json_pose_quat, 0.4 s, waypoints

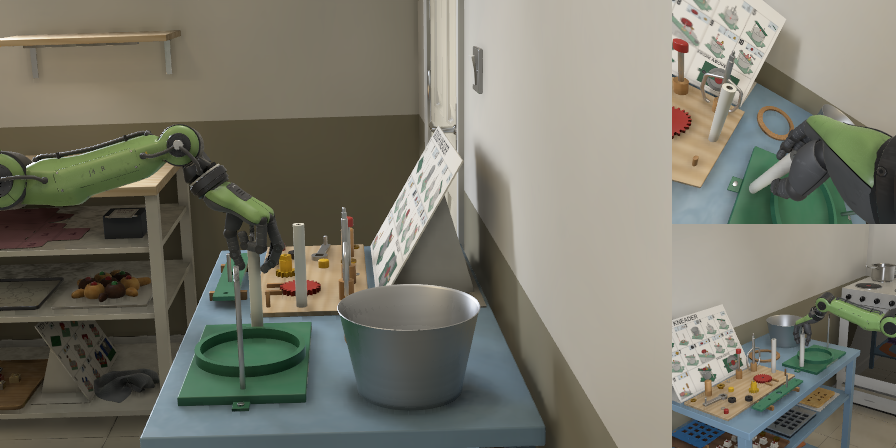R 647 -297 128, 0 0 -100, 93 -38 0, 28, tips 15 25 125, 24 68 125, 6 69 125, -10 40 66. Base. Camera 544 -1850 571, 15 96 -24, 99 -16 -3
{"arm": {"position": [0.647, -0.297, 0.128], "rotation": [0.000, 0.829, 0.559, 0.000], "gripper": 0.028, "thumb": [0.015, 0.025, 0.125], "index": [0.024, 0.068, 0.125], "middle": [0.006, 0.069, 0.125], "ring": [-0.010, 0.040, 0.066]}, "base": [0.000, 0.000, 0.000]}

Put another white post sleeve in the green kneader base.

{"arm": {"position": [0.647, -0.297, 0.134], "rotation": [0.000, 0.830, 0.558, 0.000], "gripper": 0.034, "thumb": [0.015, 0.022, 0.125], "index": [0.024, 0.071, 0.125], "middle": [0.006, 0.072, 0.125]}, "base": [0.000, 0.000, 0.001]}
